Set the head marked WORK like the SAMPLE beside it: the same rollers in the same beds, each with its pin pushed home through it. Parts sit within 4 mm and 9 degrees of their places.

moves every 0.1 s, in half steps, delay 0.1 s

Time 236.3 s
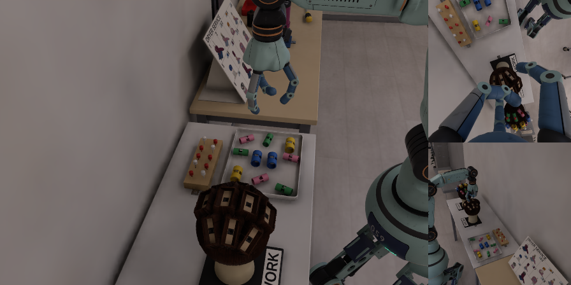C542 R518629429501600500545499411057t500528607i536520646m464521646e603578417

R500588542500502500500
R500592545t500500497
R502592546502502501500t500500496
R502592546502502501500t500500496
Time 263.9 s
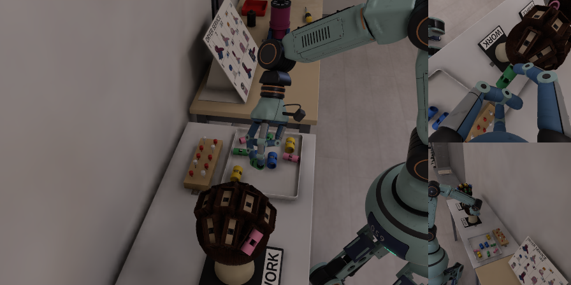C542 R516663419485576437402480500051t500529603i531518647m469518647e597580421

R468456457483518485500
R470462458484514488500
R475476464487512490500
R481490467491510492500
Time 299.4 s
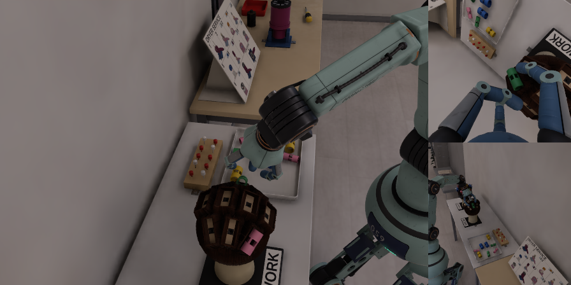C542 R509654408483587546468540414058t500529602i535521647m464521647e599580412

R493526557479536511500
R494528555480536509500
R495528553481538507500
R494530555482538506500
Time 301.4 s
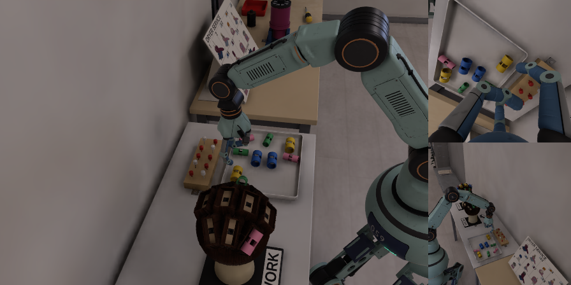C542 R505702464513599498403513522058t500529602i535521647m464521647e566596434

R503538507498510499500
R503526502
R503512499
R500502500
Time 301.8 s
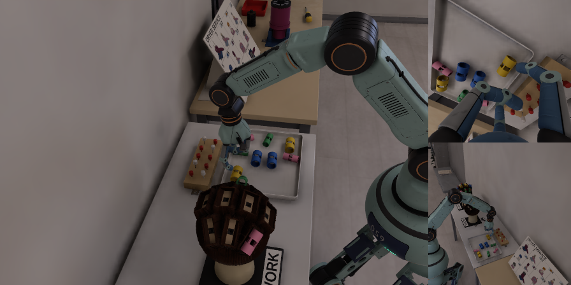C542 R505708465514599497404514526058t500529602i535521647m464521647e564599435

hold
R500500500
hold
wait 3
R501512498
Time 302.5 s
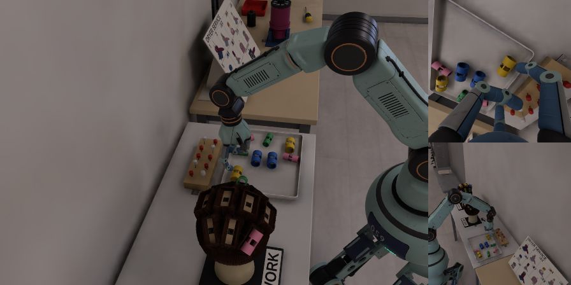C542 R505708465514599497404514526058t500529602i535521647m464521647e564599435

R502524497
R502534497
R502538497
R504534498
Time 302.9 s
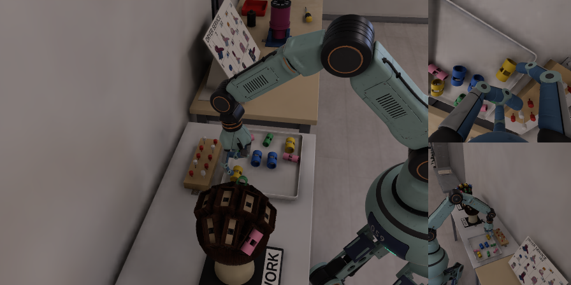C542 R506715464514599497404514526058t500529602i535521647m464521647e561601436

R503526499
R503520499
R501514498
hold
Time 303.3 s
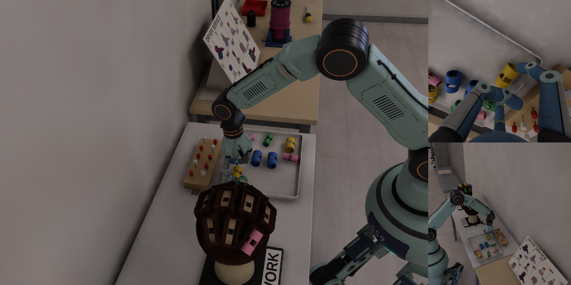C542 R506719464514599497404514526058t500529602i535521647m464521647e560602436

hold
hold
Ri496498500m504497500
hold
Ri496498500m504498500
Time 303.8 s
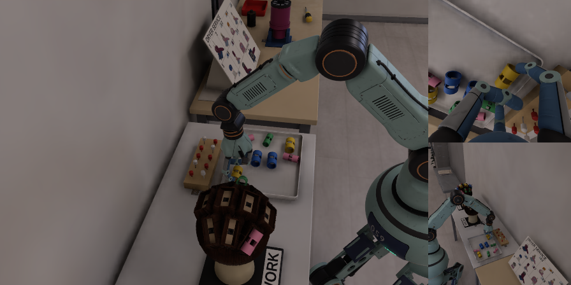C542 R506719464514599497404514526054t500529602i533519647m466519647e560602436

hold
Ri499499500m502499500
Ri498498500m503499499
Ri497497500m505498499
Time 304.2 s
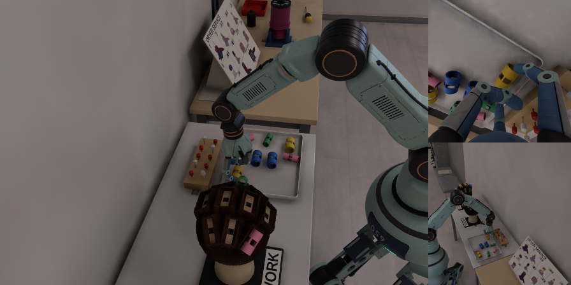C542 R506719464514599497404514526052t500529602i532518647m468518647e560602436

Ri496497500m505498499
Ri495499499m505499499
Ri495501499
Ri495502499
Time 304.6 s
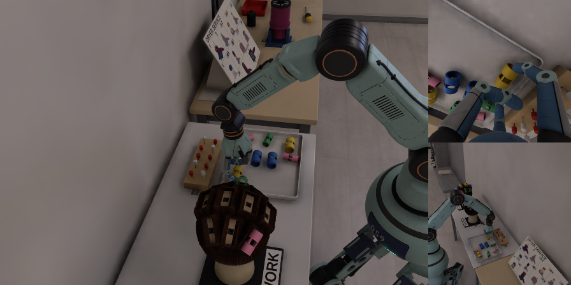C542 R506719464514599497404514526050t500529602i531517647m469517646e560602436

hold
R500498500
R500488500
R500476500
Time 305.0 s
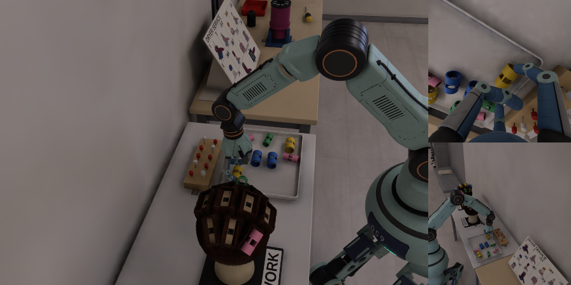C542 R506718464514599497404514526051t500529602i531519647m469517646e560602436

R503458499499502502500
R505440496501502503500
R512424484503500507500
R519416469504500509500
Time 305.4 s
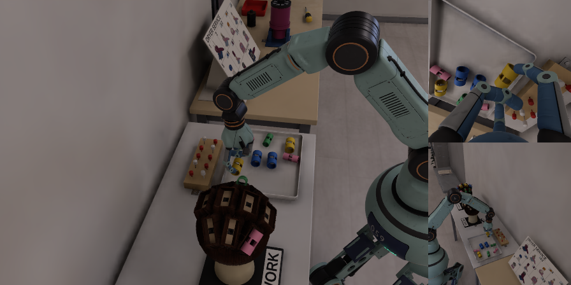C542 R507706463511599497404511527051t500529602i531519647m469517646e567595433

R527414456505500510500
R532414444507500511500
R533422438506500513500
R530426432504500512500
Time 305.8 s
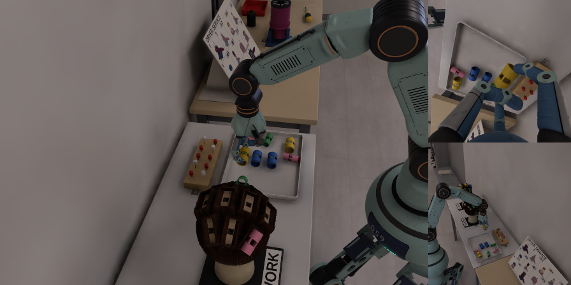C542 R513687451501600502404500527051t500529602i531519647m469517646e586584423

R529430426504500512500
R527432422506500513500
R524434419507500516500
R521438417505500515500
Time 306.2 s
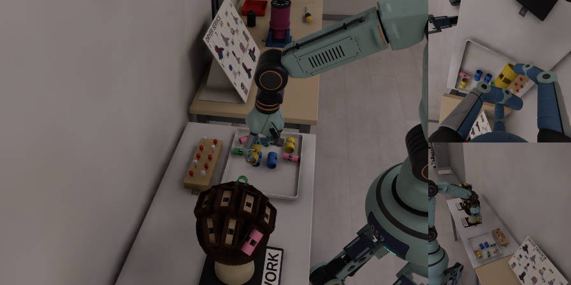C542 R519670432488599508405486527051t500529602i531519647m469517646e606578416

R518438414505500515500
R513442414506500513500
R508444411506500513500
R502446409503500514500
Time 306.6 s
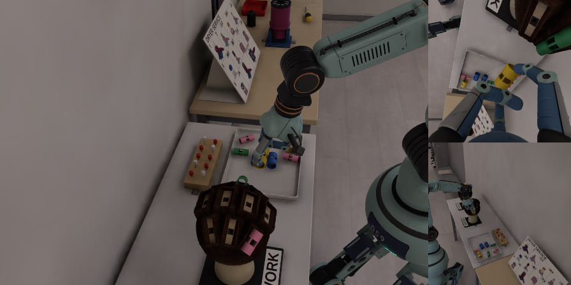C542 R522659415479597513406476526051t500529602i531519647m469517646e619576417

R496446408503500514500
R492452410504500512500
R486458412504500512500
R480462415504498512500
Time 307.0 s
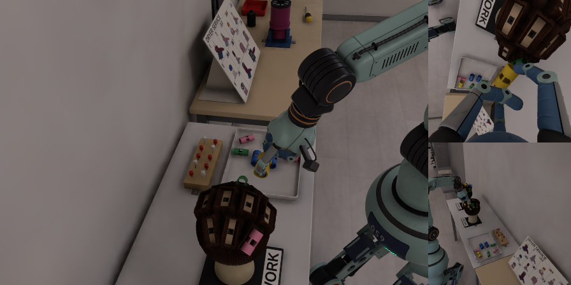C542 R520648395469594517409466524051t500529602i531519647m469517646e618576421

R476472424504498509500
R475486438502500508500
R473500455
R477510472500500504500
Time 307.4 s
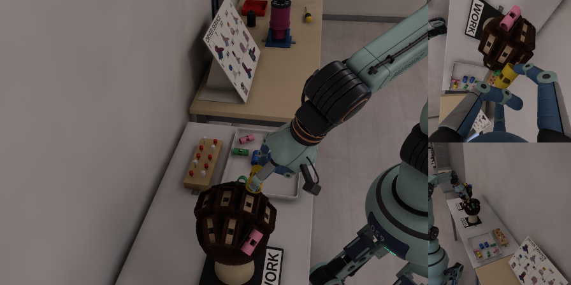C542 R514644381464591519411460523051t500529602i531519647m469517646e610577417

R482514487
R492514498
R497510501
hold
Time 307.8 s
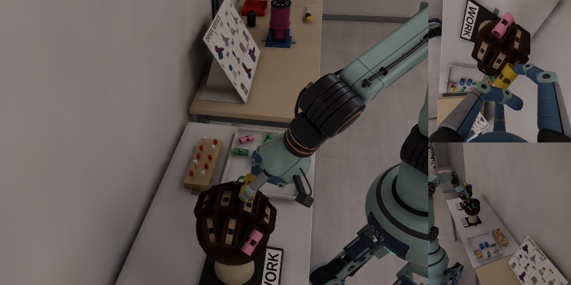C542 R512647379462591519412459523051t500529602i531519647m469517646e608577416

hold
hold
hold
hold
R506508499502498501500
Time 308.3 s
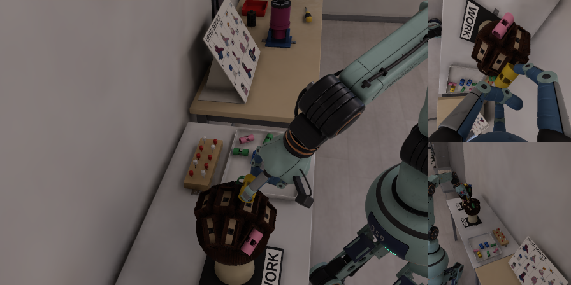C542 R512647379462591519412458523051t500529602i531519647m469517646e608577416

R511516497503496502500
R515520498502494504500
R515520498502494504500
R509518501
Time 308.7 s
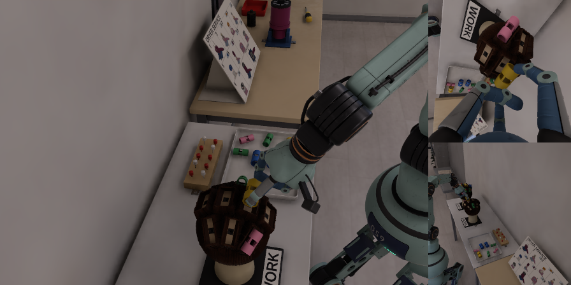C542 R515651379459589519412456519051t500529602i531519647m469517646e610577417

R500514500
R496512500
R496510500
R497506498
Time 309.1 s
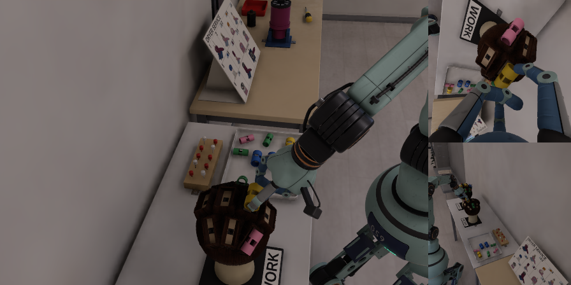C542 R514654379459589520412456518051t500529602i531519647m469517646e609577417

R498504496
R498502496
hold
hold
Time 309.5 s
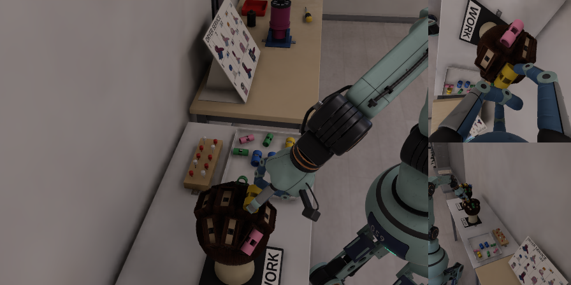C542 R514654378459589520412456518051t500529602i531519647m469517646e608577416

hold
R501502503492496502500
R500504507485494505500
R499506509486496503500
R499508506493498500500
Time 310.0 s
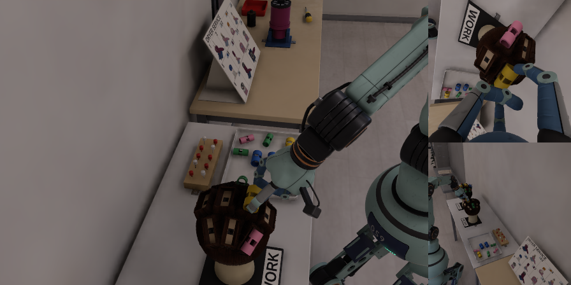C542 R514655379457589512413455519051t500529602i531519647m469518646e612576418

R496508502497498501500
R499506502
Ri499499500
Ri499498499
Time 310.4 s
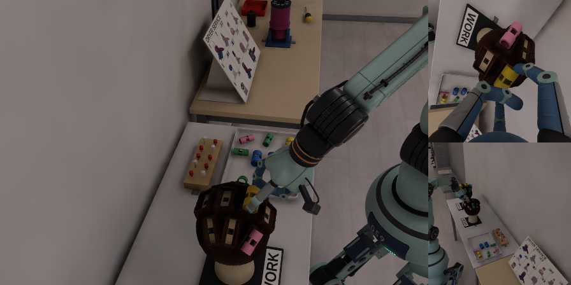C542 R513656380457590510412456519048t500529602i530519647m472517646e612576419

R498500499m501500500
Ri501500500
hold
hold
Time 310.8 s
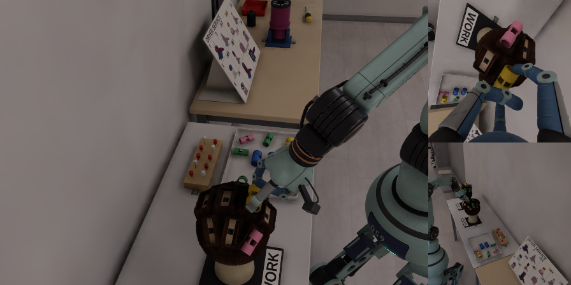C542 R513656380457590510412456519047t500529602i530517646m473517646e612576418

hold
hold
hold
hold
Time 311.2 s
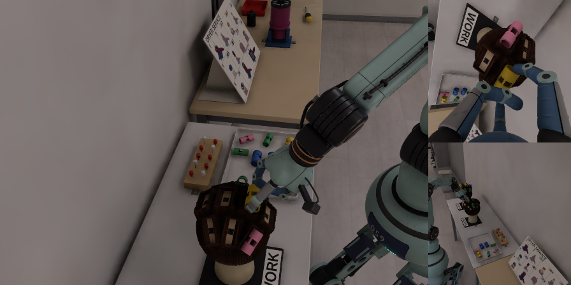C542 R513656380457590510412456519048t500529602i531517646m473517646e612576418

hold
hold
hold
hold
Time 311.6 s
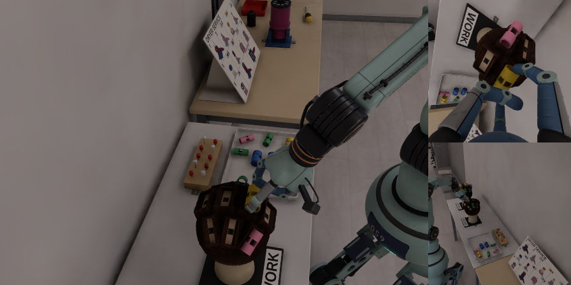C542 R513656380457590510412456519048t500529602i531517646m473517646e612576418

hold
R498498499
R496498500
hold
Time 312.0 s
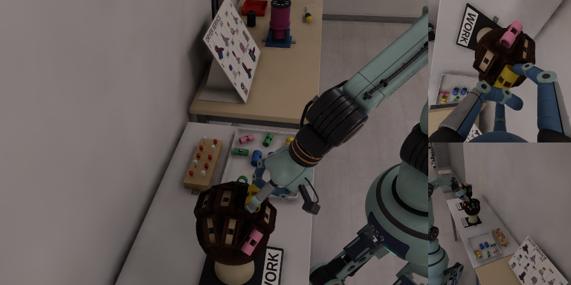C542 R513656380457590510413456519048t500529602i531517646m473517646e612576418

R497502501
R498504499
R498504499
R499504502
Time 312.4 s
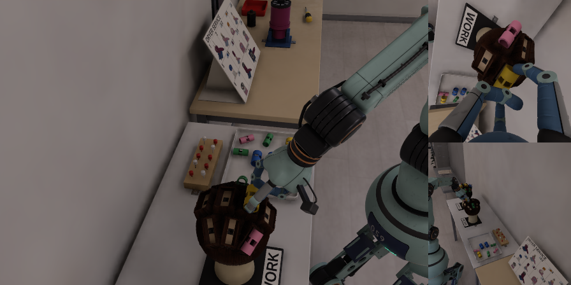C542 R512656379457590510412456519048t500529602i531517646m473517646e611576418

R499504502
hold
hold
hold
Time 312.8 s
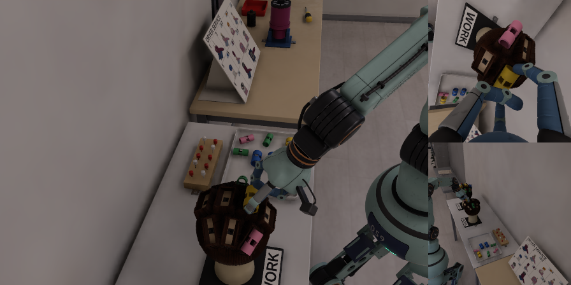C542 R512657380457590510412456519048t500529602i531517646m473517646e611576418

hold
hold
R497502501
R497504501
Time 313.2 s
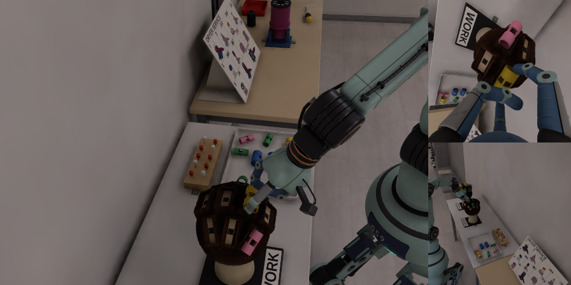C542 R512657380457590510412456519048t500529602i531517646m473517646e611577418

R497504501
hold
hold
hold
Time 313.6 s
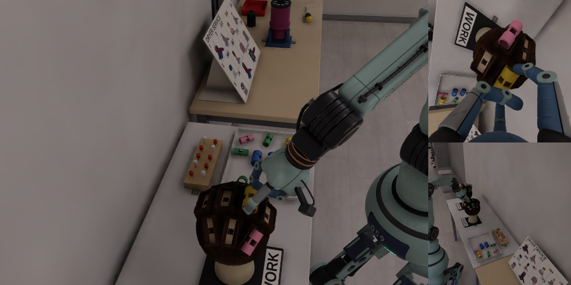C542 R512658380457590510412456519048t500529602i531517646m473517646e611577418

hold
hold
Ri504503500m494502501
hold
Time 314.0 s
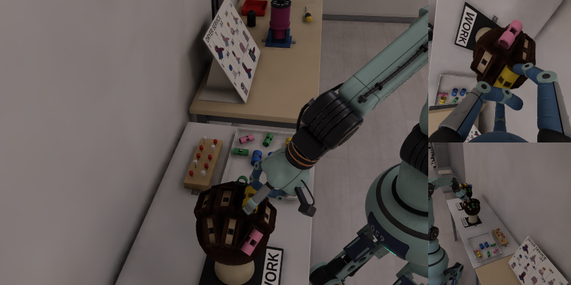C542 R512658380457590510412456519049t500529602i531518646m472517646e611577418

Ri504502500
Rm496502500
Rm496502500
Ri501501500
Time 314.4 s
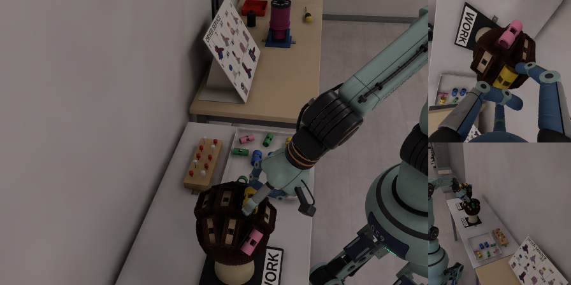C542 R512658380457590510412456519056t500529602i535520646m466520647e611577418

hold
hold
hold
R501500503
R502498504
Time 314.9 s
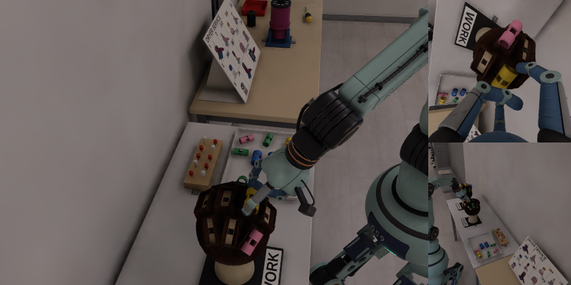C542 R512658380457590510412456519058t500529602i536521646m464521647e611577418

R503492502
R506486499
R508478498
R508476498
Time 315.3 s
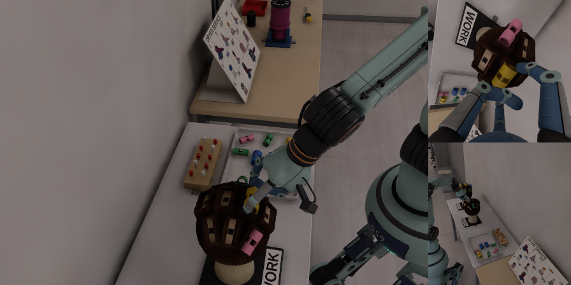C542 R513654380457590510413456519058t500529602i536521646m464521647e612576419

R506484499
hold
hold
hold
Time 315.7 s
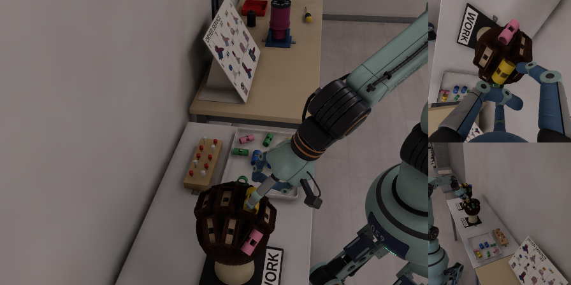C542 R514652380457590510413456519058t500529602i536521646m464521647e613576419

R504490500
R511480502
R517476515501500498500
R521478531501500494500
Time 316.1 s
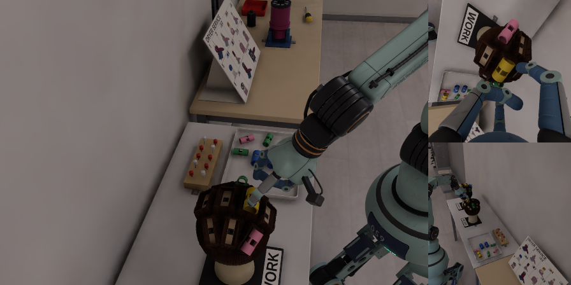C542 R515650380457590510412456519058t500529602i536521646m464521647e616576421

R521488553502500492500
R521500572502500492500
R522512586504500490500
R519522594505500489500
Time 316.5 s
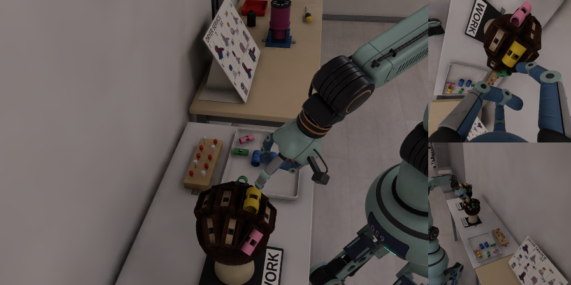C542 R520648393462592511410460518058t500529602i536521646m464521647e624575423

R518528596504500486500
R517530595505500484500
R516534597507500485500
R514536596507500485500
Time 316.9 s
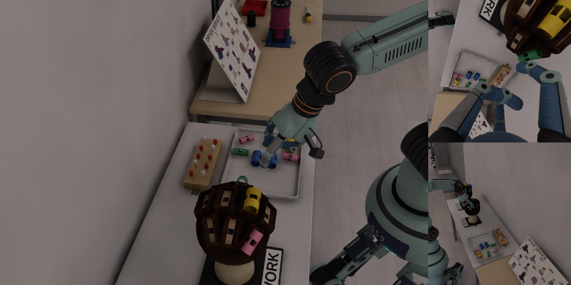C542 R525655418472595514406470517058t500529602i536521646m464521647e627576418

R513536593505500484500
R513536593505500484500
R514540596505500484500
R512540594506500487500
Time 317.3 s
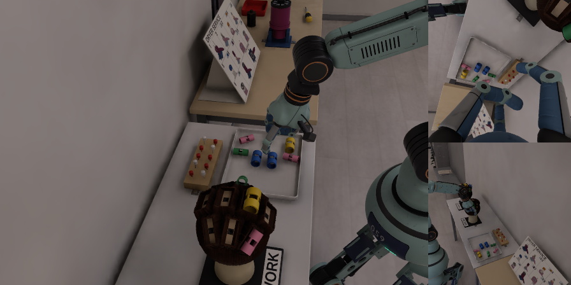C542 R528664438484597516403481516058t500529602i536521646m464521647e621576414

R510540593506500487500
R510540593505500484500
R509542595505500484500
R509542592506500487500
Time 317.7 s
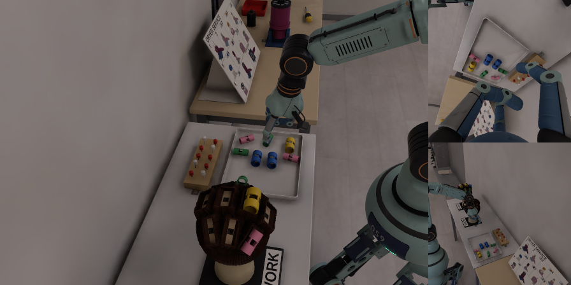C542 R531672459494598518402491515058t500529602i536521646m464521647e609577415

R510544593505500489500
R512546592504500490500
R510546591505498491500
R510546591504498493500
